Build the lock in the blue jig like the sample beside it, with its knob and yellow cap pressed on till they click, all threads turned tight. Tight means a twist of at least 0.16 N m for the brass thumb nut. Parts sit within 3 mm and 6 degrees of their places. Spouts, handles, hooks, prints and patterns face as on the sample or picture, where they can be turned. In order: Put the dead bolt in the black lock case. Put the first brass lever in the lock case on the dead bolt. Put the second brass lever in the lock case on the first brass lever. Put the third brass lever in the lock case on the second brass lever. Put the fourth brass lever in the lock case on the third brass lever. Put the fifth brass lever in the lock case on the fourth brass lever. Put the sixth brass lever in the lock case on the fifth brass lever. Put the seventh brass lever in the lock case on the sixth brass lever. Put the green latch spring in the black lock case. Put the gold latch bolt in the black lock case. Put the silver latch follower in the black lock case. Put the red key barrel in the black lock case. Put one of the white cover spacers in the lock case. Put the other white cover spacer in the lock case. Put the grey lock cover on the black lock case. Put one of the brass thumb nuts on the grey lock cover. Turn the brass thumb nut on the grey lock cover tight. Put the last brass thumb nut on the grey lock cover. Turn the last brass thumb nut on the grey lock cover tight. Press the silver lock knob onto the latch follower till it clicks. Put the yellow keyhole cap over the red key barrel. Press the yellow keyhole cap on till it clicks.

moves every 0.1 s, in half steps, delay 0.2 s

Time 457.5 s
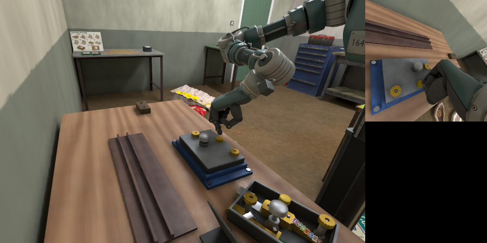C527 R529571376499600501404499530000t521544580i517548624m506544575r490540566l478538560e547519451

R503510499
R503510499
R503510497
R503512497i500503501
R505516498i500503501
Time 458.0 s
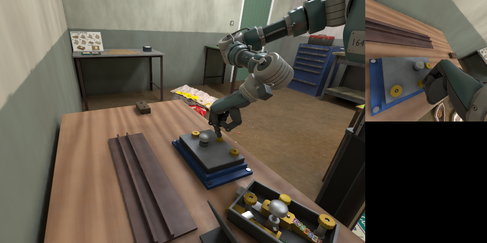C527 R529574376499600501404499530000t521544580i517548624m506544575r490540566l478538560e547520451

R505522498
R504524500i499503501
R505530498
R507532498
R510536497i499504502
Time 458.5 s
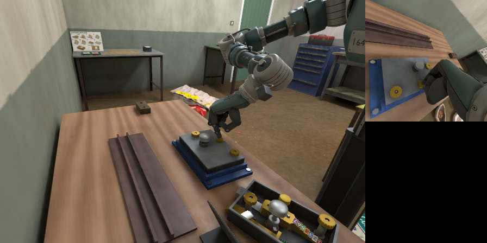C527 R528574376498600500405498530000t521544580i518546623m506544575r490540566l478538560e548521451

R510538495
hold
hold
R512516496502498494500i499508502
R512492496e497490503
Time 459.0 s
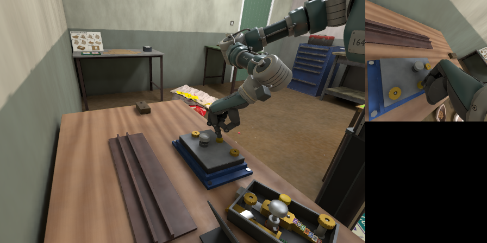C527 R528574376497600499405497530000t521544580i518543623m506544575r490540566l478538560e548521451

R508454497i499505501e489474502
R503414497i499504501e482460502
R504384500500498500500i500498500e474438501
R506382500i500498500e467410498
R504396500i500498500e467396498
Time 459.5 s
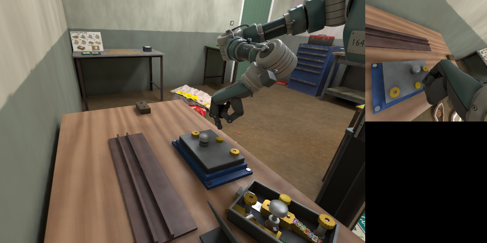C527 R529563375499600500404499529000t521544580i517551625m506544575r490540566l478539560e546517451

R503416499i500498499e475402499
R503444499i500499500e485428499
R503468499e493456502
R503488497i500499500e497480503
Ri500499500
